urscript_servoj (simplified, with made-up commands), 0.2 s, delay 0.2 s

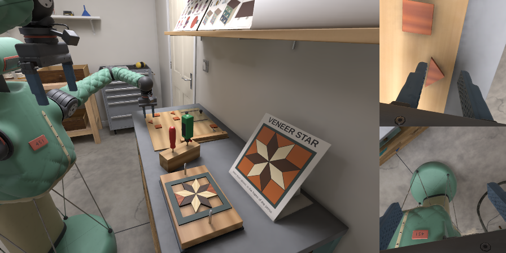R joints 136 55 -86 126 -43 106 -101, 428 -202 411, 0 0 -100, 0 -100 0, 110. L joints 151 83 -144 136 99 -90 -24, 497 421 73, 0 -1 -100, -96 -28 0, 41. Torso joints 524. Camera 783 -667 553, -2 89 -45, 100 2 0
right: servoj([2.3765, 0.9588, -1.5078, 2.2001, -0.7498, 1.8414, -1.7667])
right: rq_move(0)
left: servoj([2.6396, 1.4508, -2.5181, 2.3695, 1.7270, -1.5648, -0.4238])
left: rq_move(161)
set_torso([0.524])

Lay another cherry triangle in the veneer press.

right: servoj([2.3757, 0.9613, -1.5083, 2.2002, -0.7509, 1.8427, -1.7687])
left: servoj([2.4752, 1.5462, -2.3668, 2.3577, 1.6553, -1.6308, -0.4783])
